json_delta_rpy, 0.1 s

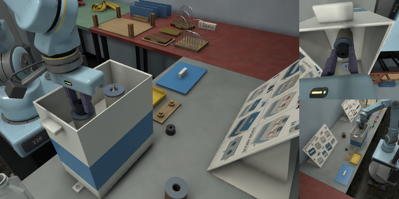R 412 6 234, 0 0 -100, -98 -18 0, 28. Camera 756 -162 516, -50 60 -63, 78 63 -2

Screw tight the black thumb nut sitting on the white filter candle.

{"arm": {"position": {"x": 0.3, "y": 2.6, "z": 0.0}, "rotation": {"roll": 0.0, "pitch": 0.0, "yaw": -10.6}, "grip": 0.33}}
